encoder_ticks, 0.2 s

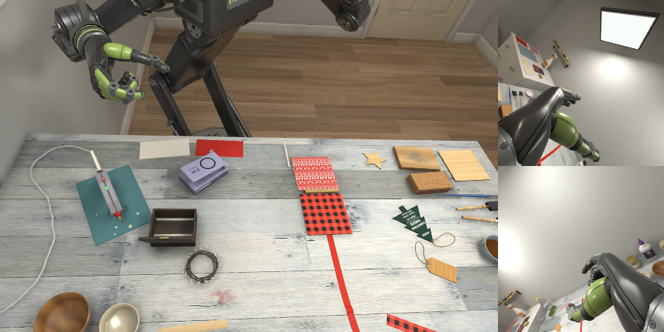R joints -46 34 80 136 79 -41 80, 311 -481 1181, 88 46 -14, 47 -88 5, 44, tips 15 5 122, 15 85 120, 6 44 75, -10 40 66, -21 39 59. L joints 53 21 -27 138 22 -78 123, 452 23 1298, 40 -92 4, -92 -40 -1, 96, tips 15 12 123, 21 -106 124, 4 -106 125, -13 -107 122, -28 -104 102. Torso joints 438. Camera 702 -711 1524, -36 49 -79, 74 67 8
1522,2433,2963,3599,2944,1579,2956,44,15,5,122,15,85,120,6,44,75,-10,40,66,-21,39,59,2651,2284,1739,3616,2299,1161,3453,96,15,12,123,21,-106,124,4,-106,125,-13,-107,122,-28,-104,102,438

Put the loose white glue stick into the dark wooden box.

1525,2443,2864,3599,2895,1602,2922,30,15,15,107,16,75,108,6,44,75,-10,40,66,-22,38,60,2651,2284,1739,3616,2299,1161,3453,96,15,12,123,21,-106,124,4,-106,125,-13,-107,122,-28,-104,102,438
